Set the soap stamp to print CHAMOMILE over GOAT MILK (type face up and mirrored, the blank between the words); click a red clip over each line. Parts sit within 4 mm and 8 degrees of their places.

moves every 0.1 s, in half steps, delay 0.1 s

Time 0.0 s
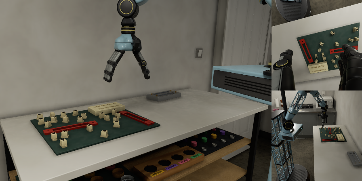C512 R491533487500600500406500466152t500408676i530590678m500590678r470590678e574385472

hold
B500500502
B500500506
B500500513
B500500520
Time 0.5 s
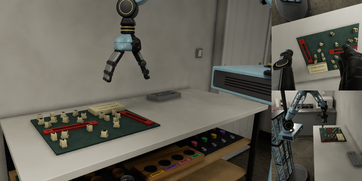C512 R490533485500600500407500464152t500408676i530590678m500590678r470590678e574385471

R499500497 B500500527
B500500533
B500500539
B500500545
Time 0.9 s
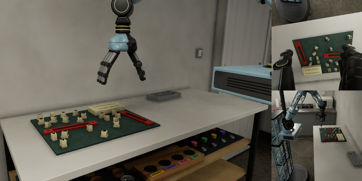C512 R485533471500600500410500456152t500408676i530590678m500590678r470590678e569385465

B500500551
B500500556
R499500497 B500500561
B500500566
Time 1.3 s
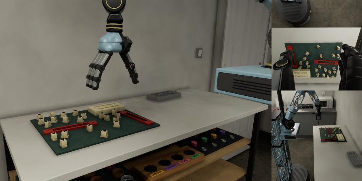C512 R479533446500600500418500442152t500408676i530590678m500590678r470590678e563385454

B500500570
B500500573
B500500576
B500500579
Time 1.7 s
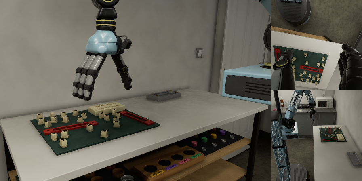C512 R477533413500600500432500426152t500408676i530590678m500590678r470590678e557385438

B500500581
B500500583
B500500584
B500500584
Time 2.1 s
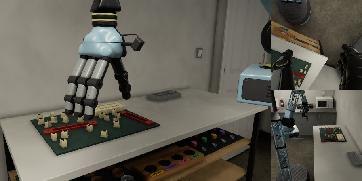C512 R483533375500600500452500412152t500408676i530590678m500590678r470590678e556385419

B500500583
B500500583
B500500582
B500500580
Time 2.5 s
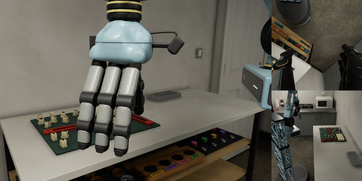C512 R499533340500600500474500403152t500408676i530590678m500590678r470590678e559385399

B500500578
B500500575
B500500571
B500500567
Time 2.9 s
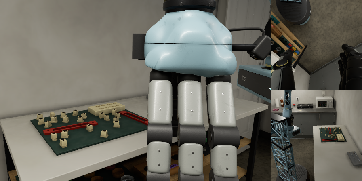C512 R520533312500600500496500400152t500408676i530590678m500590678r470590678e565385383

B500500563
B500500559
B500500554
R499498502 B500500548
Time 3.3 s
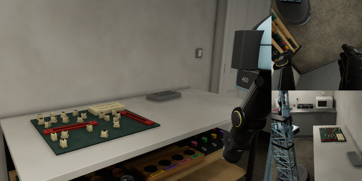C512 R540533294500600500513500401152t500408676i530590678m500590678r470590678e573385371

B500500542
B500500536
R499500502 B500500530
B500500524
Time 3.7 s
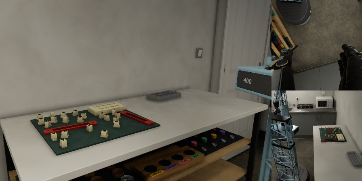C512 R554533284500600500524500403152t500408676i530590678m500590678r470590678e578385365

B500500517
R498500503 B500500510
B502500504
B512500501
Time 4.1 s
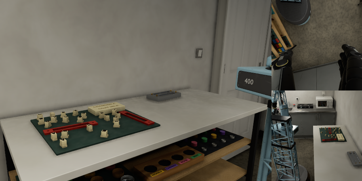C512 R559533282500600500527500404152t500408676i530590678m500590678r470590678e580385363

B527500499
B542500499
B551500499
R498500499 B554500500
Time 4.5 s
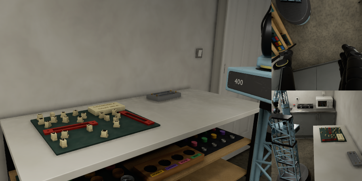C512 R543533278500600500527500404152t500408676i530590678m500590678r470590678e565385359

B550500500
B540500500
B525500500
B510500498
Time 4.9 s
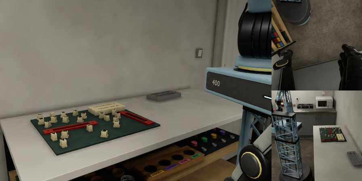C512 R527533273501600500527500404152t500408676i530590678m500590678r470590678e549385354

B501500493
B499500484
B500500474
R496500502 B500500465
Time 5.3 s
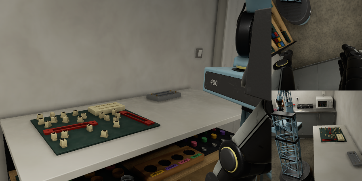C512 R522533276500600500523500403152t500408676i530590678m500590678r470590678e546385357

R498500503 B500500458
B500500450
B500500443
R497500501 B499500436
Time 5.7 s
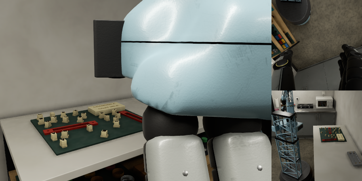C512 R503533289500600500509500400152t500408676i530590678m500590678r470590678e539385365

R499498502 B499500431
B500500426
B500500423
B500500420
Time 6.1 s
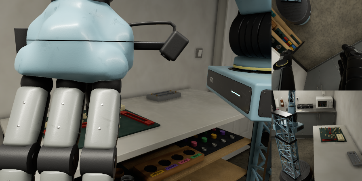C512 R480533313500600500488500401152t500408676i530590678m500590678r470590678e531385380

B500500419
B500500420
R499500502 B500500421
B500500422
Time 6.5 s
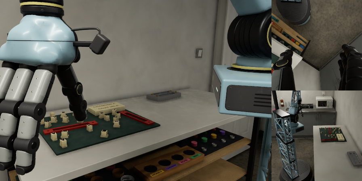C512 R460533345500600500466500406152t500408676i530590678m500590678r470590678e526385398

B500500425
B500500430
B500500435
B500500441
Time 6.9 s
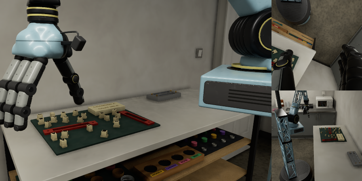C512 R450533376500600500447500415152t500408676i530590678m500590678r470590678e525385415

B500500448
R501500498 B500500456
B500500464
B500500472
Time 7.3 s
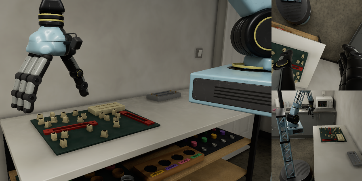C512 R446533397500600500436500423152t500408676i530590678m500590678r470590678e526385425

R501500498 B500500481
B500500491
R501498496
hold
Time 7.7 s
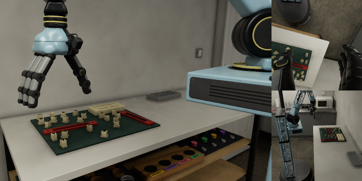C512 R446533402500600500434500425152t500408676i530590678m500590678r470590678e526385428

R500500500
hold
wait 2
R507502512500502500500t500502500i500498500m500498500r500498500
R514504526500506500500t500506500i500494500m500494500r500494500
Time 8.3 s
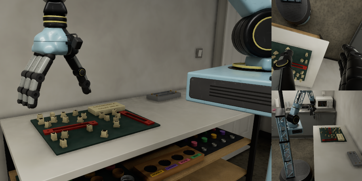C512 R446533402500600500434500425152t500408676i530590678m500590678r470590678e526385428

R526508551499510502500t500508500i500491500m500491500r500491500
R539514576499516502500t500510500i500491500m500490500r500490500
R552518599499522502500t500510499i500490499m500490499r500490499
R559522613497524501500t500508499i500490499m500490499r500490499
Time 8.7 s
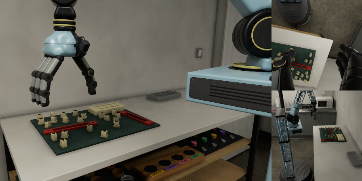C512 R452536414499600499427499432137t500418677i530579679m500578679r470578679e531383433

R563522623497526501500t500507500i500490500m500490500r500490500
R564522624499526502500t500506500i500490500m500490500r500490500
R564524621501526503500t500507500i500489500m500490500r500490500
R564524621499526502500t500508499i500489500m500489500r500489500
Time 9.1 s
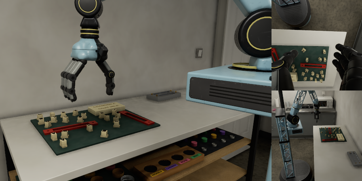C512 R464540439498600498416497446116t500427676i530566678m500565678r470565678e538380442

R563522623499526502500t500508499i500489500m500489500r500489500
R564522624501526503500t500509499i500489500m500489500r500489500
R564524621501526503500t500509500i500489500m500489500r500489500
R562524620500526500500t500510500i500489500m500489500r500489500
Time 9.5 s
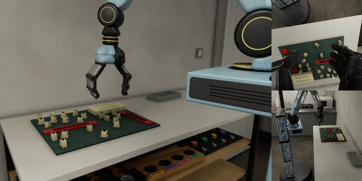C512 R477545465495600498407495463093t500436676i530552678m500552678r470552678e543380453

R563524623500524500500t500510500i500489500m500489500r500489500
R564524621501526503500t500510500i500488500m500488500r500488500
R565522620501526503500t500510500i500488500m500488500r500488500
R564522621501526503500t500511500i500488500m500488500r500488500
